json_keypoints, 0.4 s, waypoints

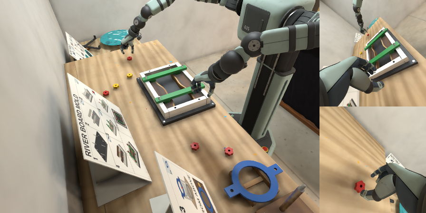R 648 -462 58, 1 0 -100, 93 -37 1, 28, tips 13 11 104, 13 68 105, 5 37 63, -8 34 55. L 505 201 171, 0 0 -100, -35 94 0, 33, tips 13 -16 105, 18 -62 106, 3 -62 105, -11 -63 102. Base. Camera 856 707 681, -23 -69 -69, -92 38 -7
{"right": {"points": [646.6, -462.3, 177.6, 625.4, -453.5, 57.4, 670.2, -471.3, 57.9], "thumb": [12.6, 11.3, 104.3], "index": [12.8, 67.5, 105.1], "middle": [5.1, 36.7, 62.6], "ring": [-8.3, 33.8, 55.5]}, "left": {"points": [505.3, 201.1, 290.8, 495.8, 226.3, 170.8, 514.6, 176.4, 170.7], "thumb": [12.9, -16.1, 104.5], "index": [17.9, -62.1, 105.6], "middle": [3.1, -61.9, 105.2], "ring": [-10.9, -62.8, 101.8]}, "base": [0.0, 0.0, 0.000]}

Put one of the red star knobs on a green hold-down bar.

{"right": {"points": [645.4, -465.0, 152.8, 624.8, -455.6, 32.5, 669.7, -473.5, 33.2], "thumb": [12.0, 11.0, 104.2], "index": [12.2, 68.0, 104.9], "middle": [4.7, 36.9, 62.0], "ring": [-8.3, 33.8, 54.8]}, "left": {"points": [505.4, 201.0, 290.4, 495.8, 226.3, 170.5, 514.6, 176.2, 170.3], "thumb": [12.7, -15.9, 104.6], "middle": [3.2, -61.9, 105.1], "ring": [-10.8, -62.5, 102.3]}}
